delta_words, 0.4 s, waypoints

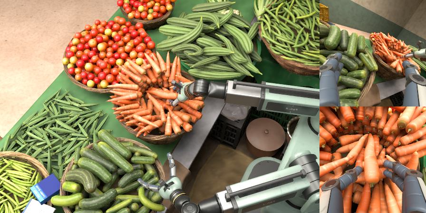R 15 1453 1052, -45 78 43, 44 -22 87, 46, tips 0 -32 146, 12 31 147, -12 31 147. L -64 1367 636, -51 27 81, 74 -34 58, 126, tips 0 75 145, 12 -74 147, -12 -74 147. Camera 1728, -3 83 56, 100 4 0

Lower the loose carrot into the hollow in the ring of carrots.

R up 15i500501500m500499500 L right 0 tipaway 0
